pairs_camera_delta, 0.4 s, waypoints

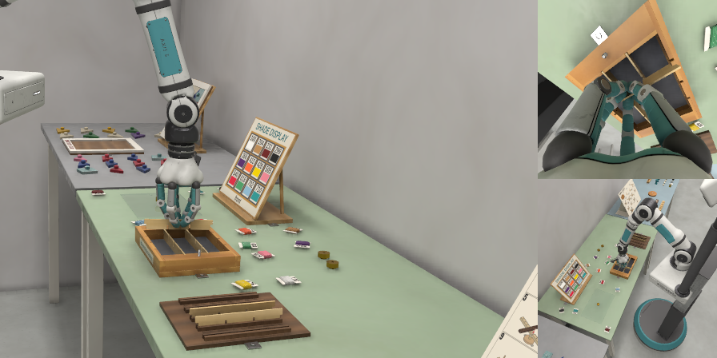R -206 93 1695, -7 97 25, 36 25 -90, 12, tips 0 -11 146, 8 -2 149, 8 13 146, -8 13 146, -9 -2 147. Base. Camera 1394, 6 -98 -21

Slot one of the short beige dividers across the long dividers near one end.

position x=+1 y=+0 z=-2 grip=-12 thumb thumb_x=+0 thumb_y=+2 thumb_z=-2 index index_x=-5 index_y=+5 index_z=-3 middle middle_x=-2 middle_y=-5 middle_z=-2 ring ring_x=+2 ring_y=-5 ring_z=-2 little little_x=+4 little_y=+3 little_z=-3
